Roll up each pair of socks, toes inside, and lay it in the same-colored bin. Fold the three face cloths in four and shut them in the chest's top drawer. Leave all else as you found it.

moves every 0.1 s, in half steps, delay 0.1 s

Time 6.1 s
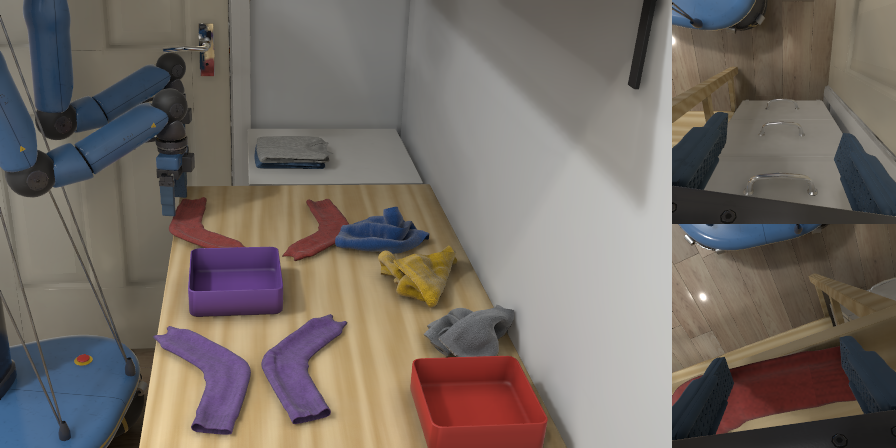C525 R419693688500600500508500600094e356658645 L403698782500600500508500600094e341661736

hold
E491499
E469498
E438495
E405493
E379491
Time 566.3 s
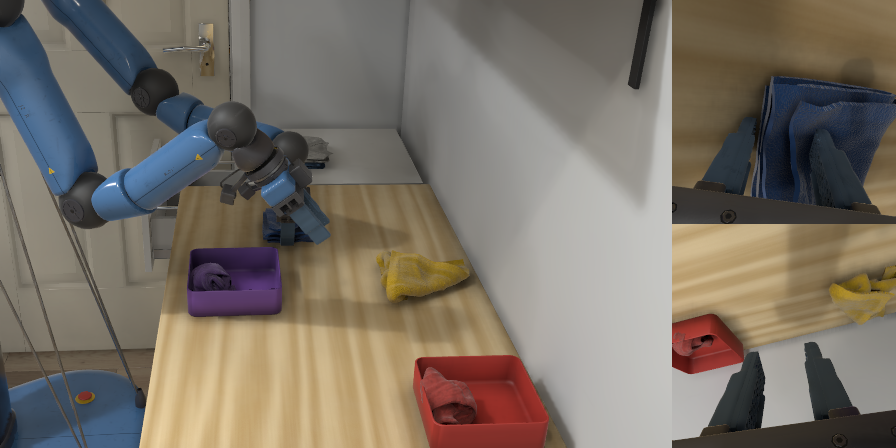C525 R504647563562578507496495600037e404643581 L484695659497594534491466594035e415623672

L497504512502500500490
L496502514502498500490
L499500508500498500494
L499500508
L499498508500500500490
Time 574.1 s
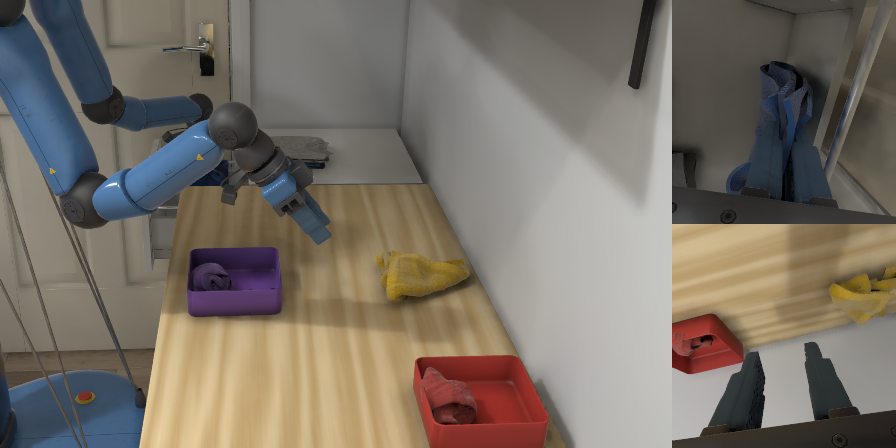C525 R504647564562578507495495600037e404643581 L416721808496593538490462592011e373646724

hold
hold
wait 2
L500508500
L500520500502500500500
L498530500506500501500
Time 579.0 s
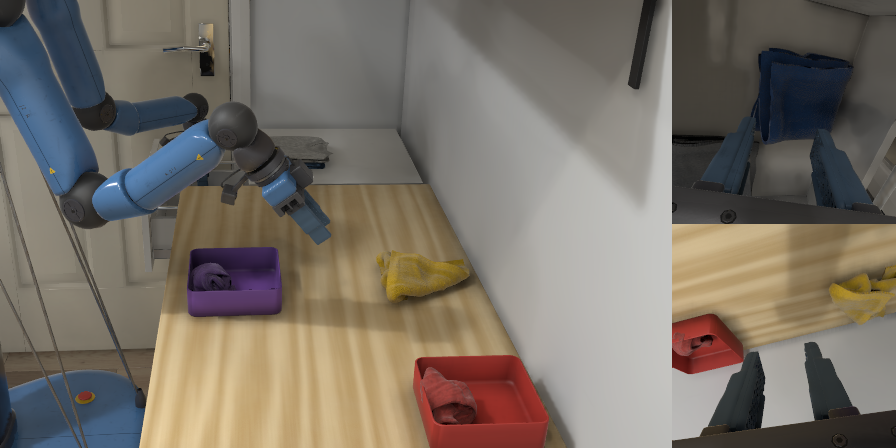C525 R504647564562578507495495600037e404643581 L419722792505598518489482598049e369648719

L500500500
hold
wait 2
R508508515 L504476497496504500500
R520518533500498502500 L509448493494508497500
R530528550498498504500 L514422488493510495500
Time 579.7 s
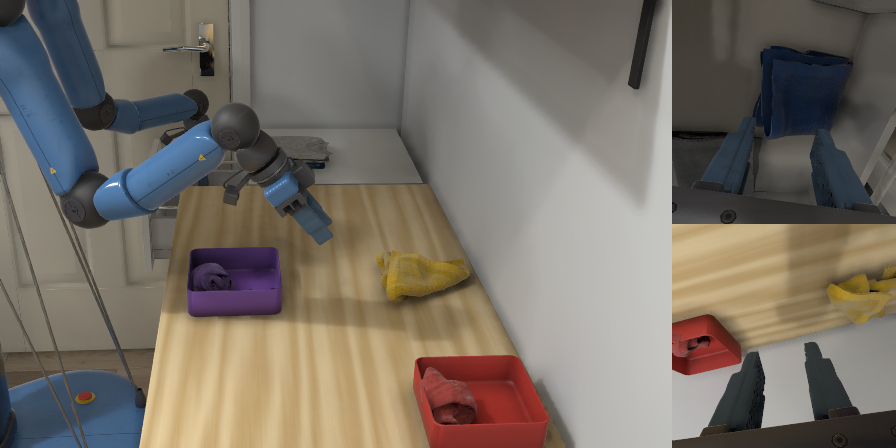C525 R506649567561579507495495600037e404643582 L421716791507598516492484598049e369648719

R537534563498498504500 L516406482489512495500
R538536567498496504500 L519402476489514495500
R537536563498496504497 L520410472488514497500
R533536560498498504500 L520424470489514495500
R531534558498498502500 L522438468489516493497
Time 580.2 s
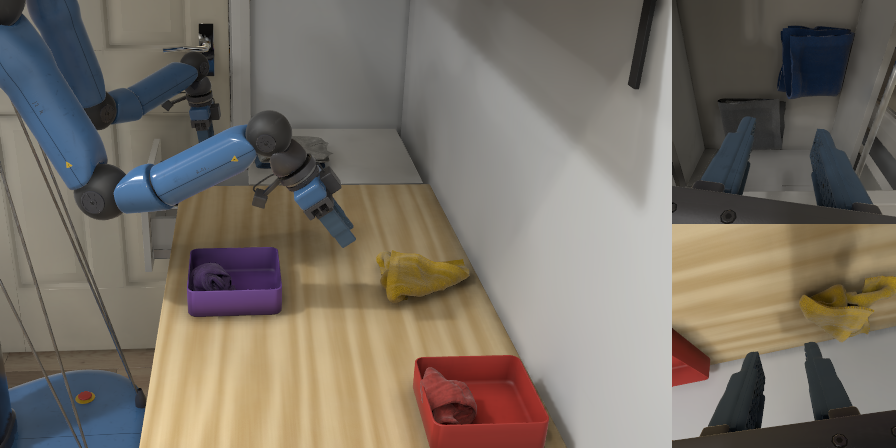C525 R516658583558581507493497600037e408642587 L425694785512599507503493600049e369648719

R529532556500498502500 L522448466493522491500
R526532552501498504500 L525456463497528490500
R526532552 L523460459499530488500
R524532551502498502500 L524462455501530488500
R522532549503498504500 L526464449502530486500
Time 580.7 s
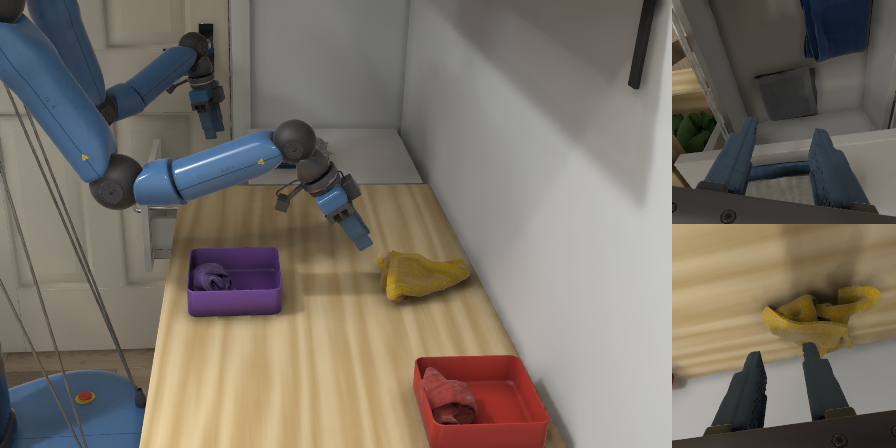C525 R524668600555583508491497600034e414639593 L432680774523597499529494596046e370648717

R524530549 L527466445500530486500
R522530547502498502500 L527470443499530488500
R521530545501498504500 L526474439499530488497
R519530543503500504500 L526476433499530488500
R517530542504498502500 L527478429500530486500
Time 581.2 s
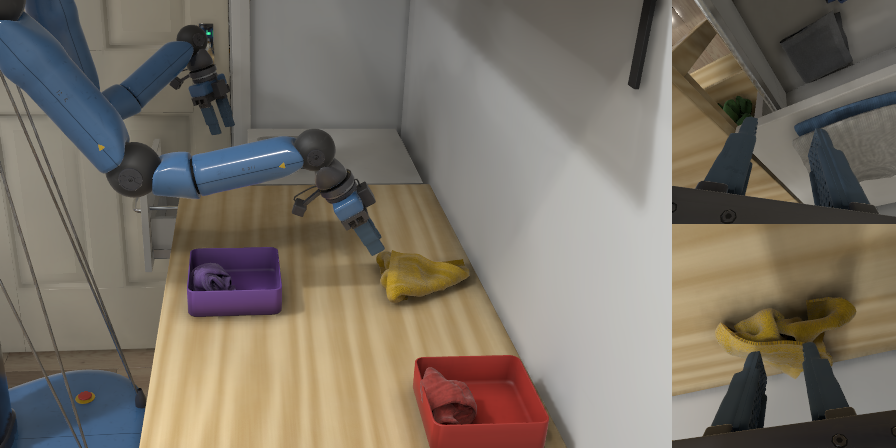C525 R530676611552585510490494599034e419635597 L439672759532594492552490585046e368649713

R515528540502498502500 L527484425500530486500
R514526536502498502500 L527488427501528488496
R511520528502500502500 L524492438501522490500
R506516519502500502500 L516498456499516492500
R503506510 L507498477499510496500
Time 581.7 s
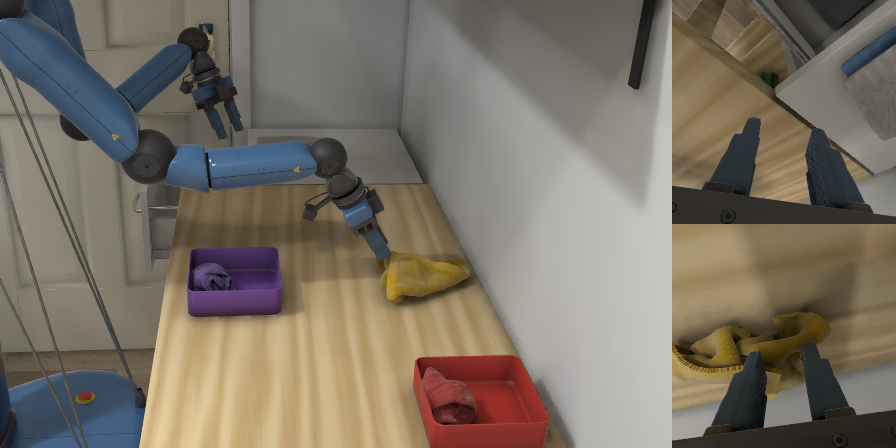C525 R534684621550586512489492599034e425630601 L446669740539590484570482569041e365650707

L501500492
L500500500
hold
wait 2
R494508497500500500497
R491518495500500498500
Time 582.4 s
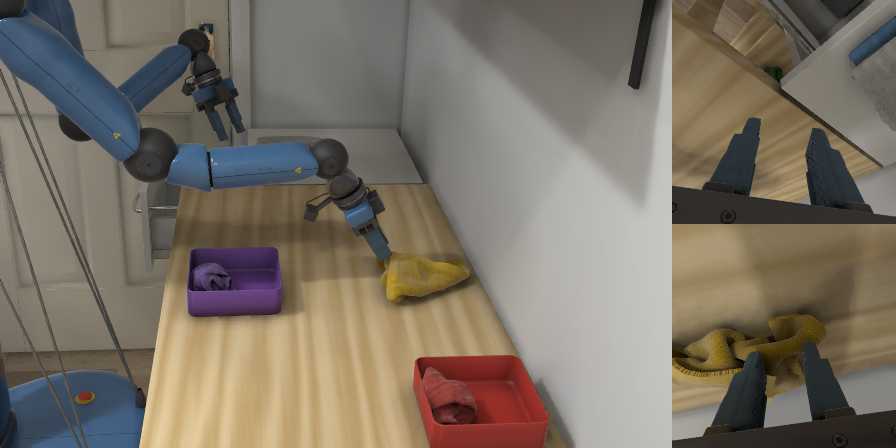C525 R534684622550586513489492599034e426630601 L447669738540590482572482567041e365651707

R489528493500500496500
R491530493500500496500
R499526496500500496500
R506518499
R514514502
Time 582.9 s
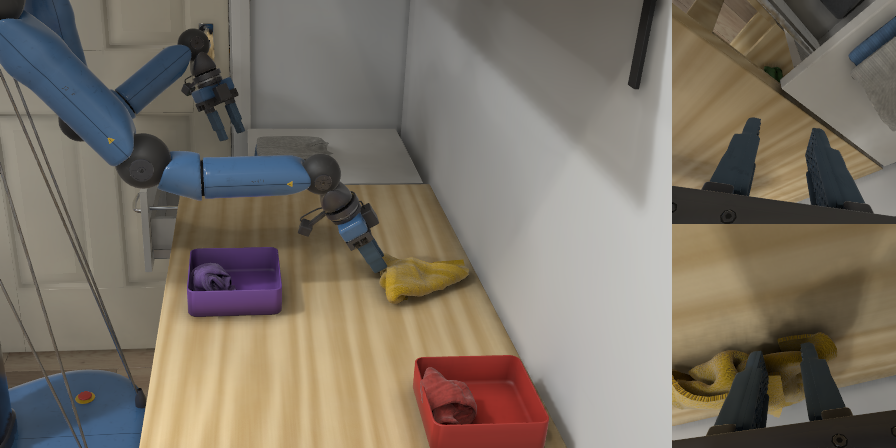C525 R532691620552584513489492599031e423632601 L447669738540590482572482567041e365651707

R518512502
R516508502
R512508501
R508506501
R504504500
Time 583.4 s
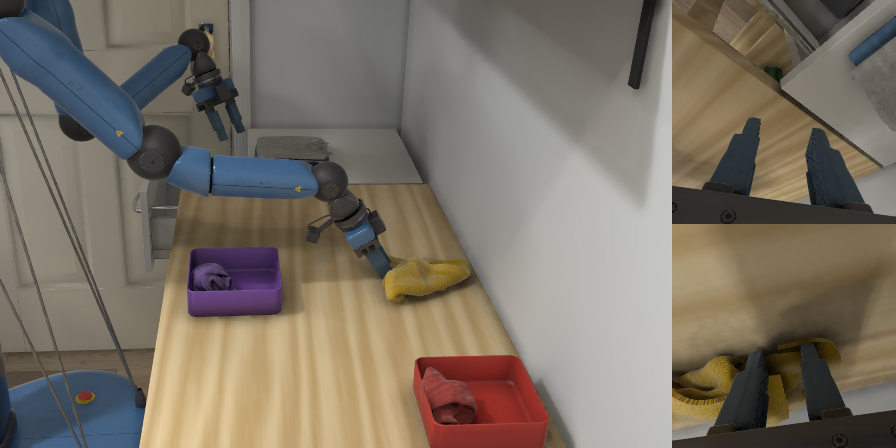C525 R536695621552584513489492599031e429627601 L447669738540590482572482567041e365651707

hold
hold
R500502500502500500493
hold
hold
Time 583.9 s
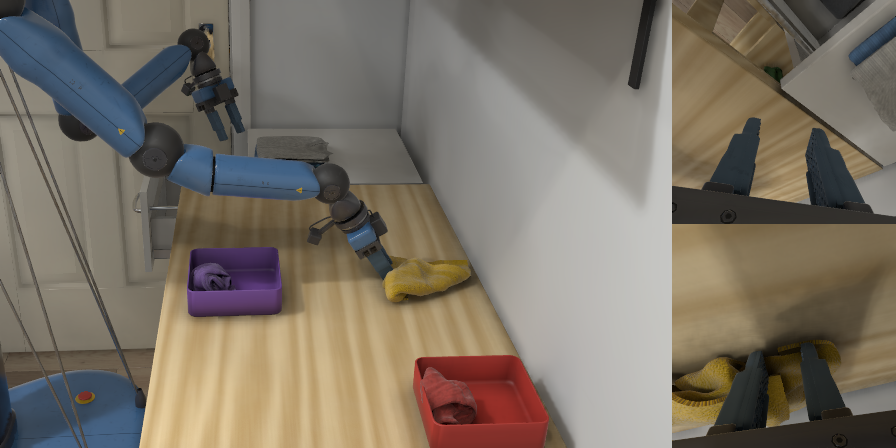C525 R537695621552584513489491599030e429627601 L447669738540590482572482567041e365651707

R500500502
R500500502500500500495
R500500502
R501500504500500500495
hold
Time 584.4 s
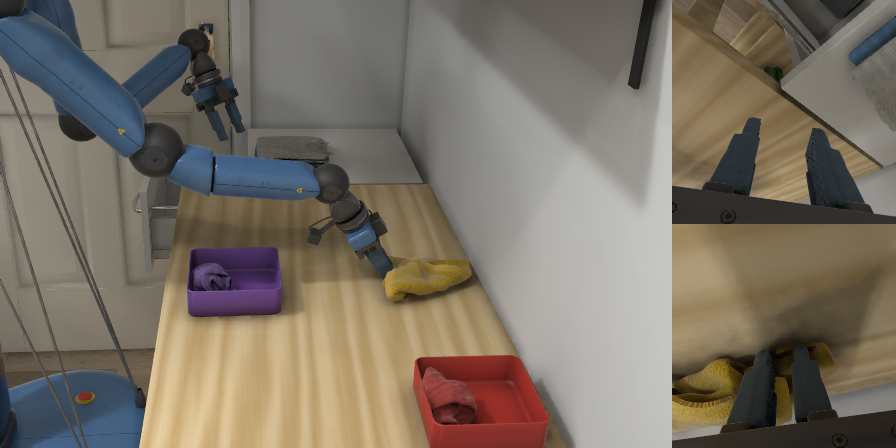C525 R536695621552584513489491599014e429627601 L447669738540590482572482567041e365651707

R500498504500500500496
R498498504
R500498504500500500497
R500498504
R500498504500500500495
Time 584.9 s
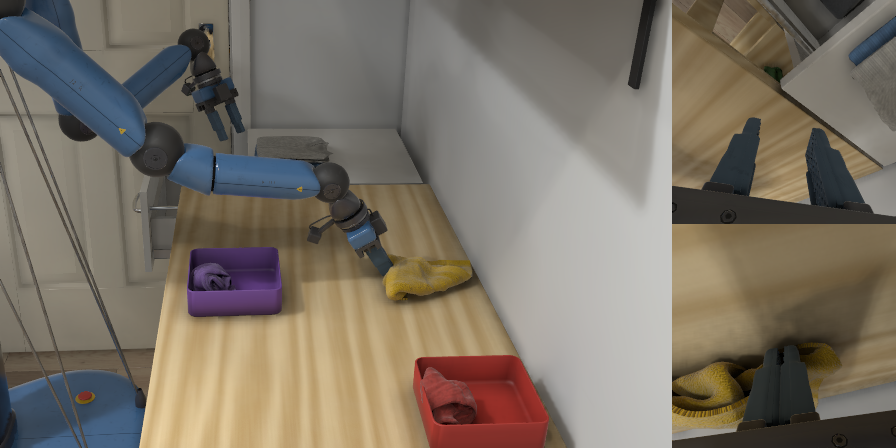C525 R537695622552584513489491599004e429627602 L447669738540590482572482567041e365651707

R500500504
R500498504
hold
R500498502
hold
